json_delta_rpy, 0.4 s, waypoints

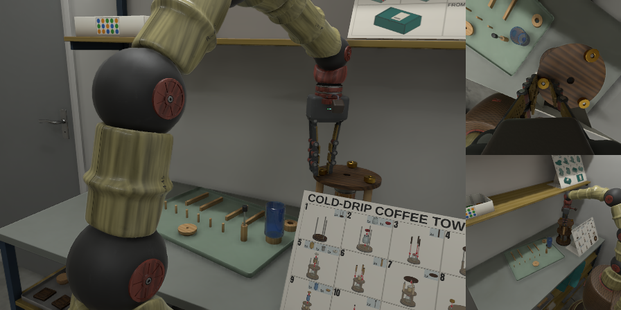R 561 -288 1111, 1 -1 -100, 26 -97 1, 26. Base. Camera -361 -225 1397, 94 17 -28, 19 -98 2

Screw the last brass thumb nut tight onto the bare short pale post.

{"arm": {"position": {"x": 1.7, "y": 0.9, "z": -0.6}, "rotation": {"roll": 0.8, "pitch": 0.0, "yaw": -49.4}, "grip": 0.00}, "base": {"forward": 0.1, "left": 0.0, "turn_left": 0.0}}
